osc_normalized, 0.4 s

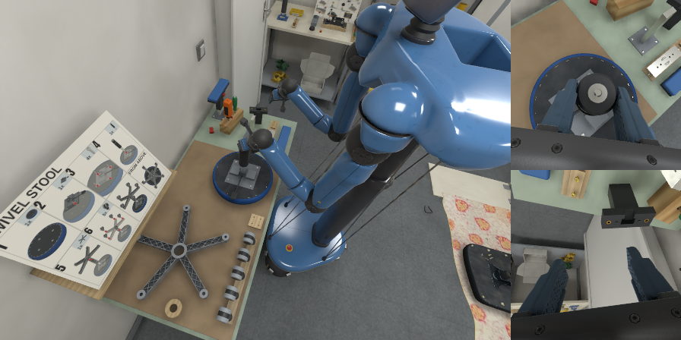R 367 -430 263, 23 -52 -82, 91 41 0, 72. L 453 -10 319, 38 -48 -79, -78 -62 0, 44. Base. Camera 310 678 1129, 7 -57 -82, -97 -22 7

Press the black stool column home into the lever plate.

[0.000, 0.000, 0.000, 0.000, 0.000, 0.000, -0.53, 0.000, -0.004, -0.043, 0.011, -0.003, 0.010, -0.47, -0.001, 0.001, 0.001]
